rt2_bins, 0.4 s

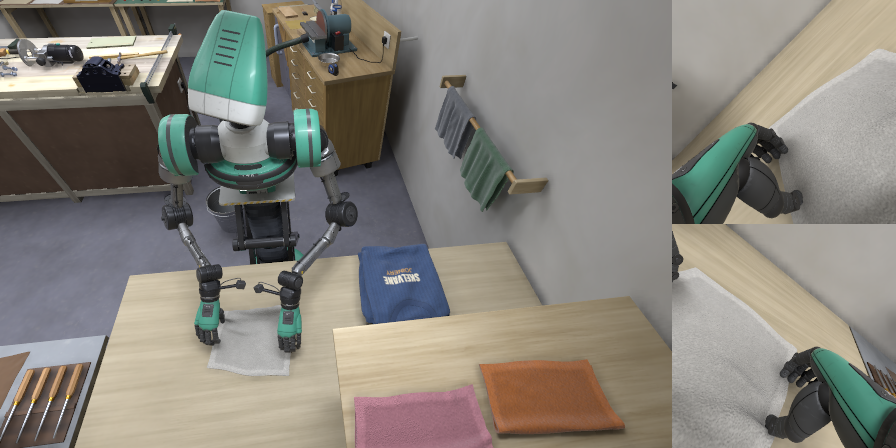R 473 -146 22, 2 -1 -100, 99 -17 2, 55, tips 15 12 124, 21 81 125, 4 82 125, -13 82 122, -28 84 110. L 521 83 23, 2 0 -100, -99 15 -2, 54, tips 15 -12 124, 21 -81 125, 4 -82 125, -13 -82 122, -28 -84 109. Base. Camera 954 175 1126, -64 9 -77, 12 99 2

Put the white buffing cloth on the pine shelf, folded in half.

0 128 128 126 128 128 128 110 128 128 128 128 128 128 128 128 128 128 128 128 128 128 128 128 128 126 128 128 128 112 128 128 128 128 128 128 128 128 128 128 128 128 128 128 128 128 128 128
